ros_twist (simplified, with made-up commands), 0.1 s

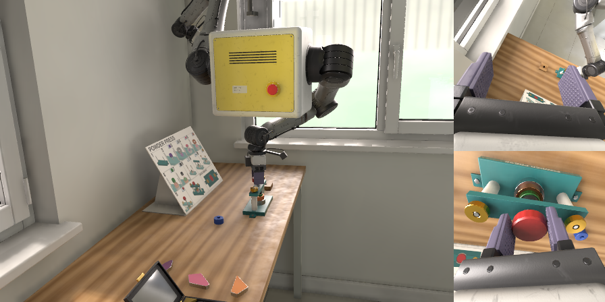R 117 64 116, 0 0 -100, -89 -45 0, 45. L 419 360 615, 33 -75 -57, -91 -40 0, 94. Base. Camera -1312 -434 620, 89 39 -25, 39 -92 -4

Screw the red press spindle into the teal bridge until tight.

right_twist: {linear: {x: 0.000, y: 0.000, z: 0.000}, angular: {x: 0.00, y: 0.00, z: 0.00}}
right_gripper: {position: 0.034}
left_twist: {linear: {x: 0.000, y: 0.000, z: 0.000}, angular: {x: 0.00, y: 0.00, z: 0.00}}
left_gripper: {position: 0.094}
cmd_vel: {linear: {x: 0.000, y: 0.000}, angular: {z: 0.00}}
